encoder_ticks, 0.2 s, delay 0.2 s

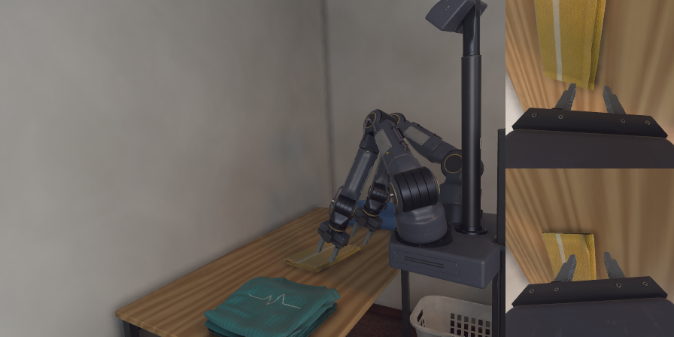R joints 9 60 20 123 52 -46 32, 436 -116 834, 43 -1 -90, -90 2 -43, 52. L joints -51 74 -47 122 -37 -25 -21, 444 117 834, 43 0 -90, -90 1 -43, 52. Torso joints 590. Base. Camera -418 1306 1404, 71 -69 -15, -70 -71 -8
2148,2729,2277,3449,2645,1526,2413,52,1473,2895,1508,3436,1628,1762,1806,52,590,0,0,2048

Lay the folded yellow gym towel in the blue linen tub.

2098,2722,2240,3316,2994,1649,2101,52,1762,2734,1822,3299,1369,2117,1846,52,590,0,0,2048
